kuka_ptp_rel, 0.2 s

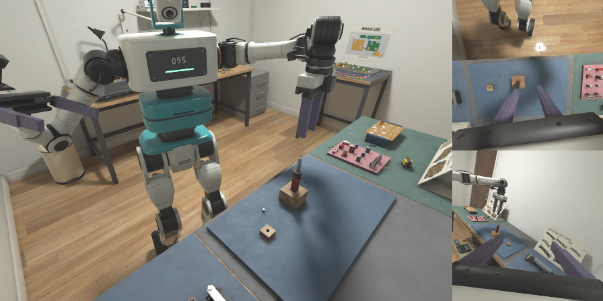R joints -9 39 56 126 -66 80 -45, 380 -324 355, 68 72 -14, 73 -64 22, 128. L joints 99 44 -82 85 -85 104 -117, 512 259 249, 1 0 -100, -35 94 0, 50. Torso joints 365. Base. Camera 950 -226 560, -76 38 -53, 45 89 -1

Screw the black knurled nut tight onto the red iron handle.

L: PTP_REL {A1 0.04, A2 2.32, A3 0.35, A4 2.11, A5 0.28, A6 0.41, A7 -0.15}
